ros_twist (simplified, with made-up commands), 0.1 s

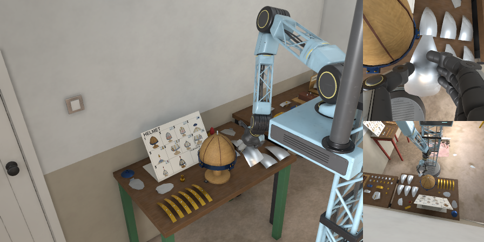R 552 -72 217, 50 -23 -83, -5 -97 24, 45, tips 0 -30 175, 30 14 173, 0 38 179, -30 44 178. Base. Camera -448 1009 1200, 73 -48 -49, -58 -81 -6

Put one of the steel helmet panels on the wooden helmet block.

twist: {linear: {x: -0.005, y: 0.179, z: 0.119}, angular: {x: 0.31, y: -0.97, z: 0.22}}
gripper: {position: 0.030}
thumb: {thumb_x: 0.000, thumb_y: 0.000, thumb_z: 0.000}
index: {index_x: 0.000, index_y: 0.000, index_z: 0.000}
middle: {middle_x: 0.000, middle_y: 0.000, middle_z: 0.000}
ring: {ring_x: 0.000, ring_y: 0.000, ring_z: 0.000}
cmd_vel: {linear: {x: 0.000, y: 0.000}, angular: {z: 0.00}}
